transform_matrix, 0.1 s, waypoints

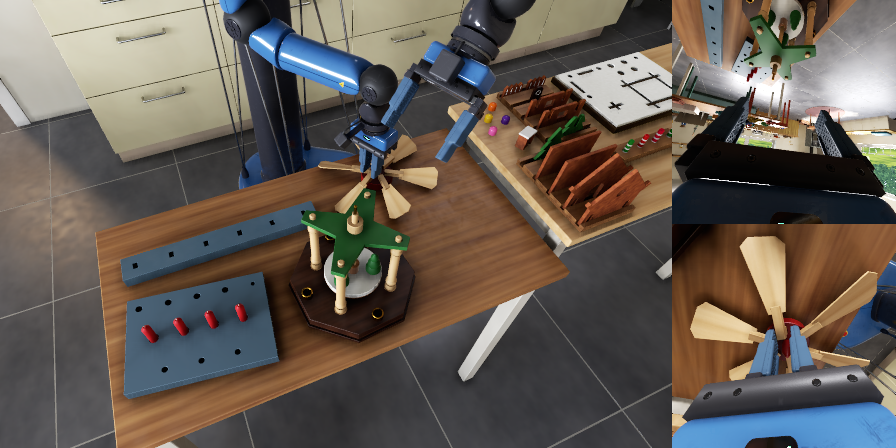R 411 -168 778, 0 -2 -100, -100 -2 0, 21. L 592 -310 1076, -6 -69 -72, 100 -9 0, 94. Base. Camera 836 -761 1512, -41 45 -79, 75 66 -1
right matrix: 0.019 -1.000 0.003 0.411 -1.000 -0.019 -0.018 -0.168 0.018 -0.003 -1.000 0.778; gripper: 0.021
left matrix: 0.061 0.996 -0.062 0.592 0.720 -0.086 -0.689 -0.310 -0.692 -0.003 -0.722 1.076; gripper: 0.094
base: 0.000 0.000 0.000

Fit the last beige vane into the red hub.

right matrix: 0.019 -1.000 -0.004 0.411 -1.000 -0.019 0.003 -0.168 -0.003 0.004 -1.000 0.783; gripper: 0.000
left matrix: 0.051 0.997 -0.051 0.592 0.719 -0.072 -0.691 -0.310 -0.693 -0.002 -0.721 1.075
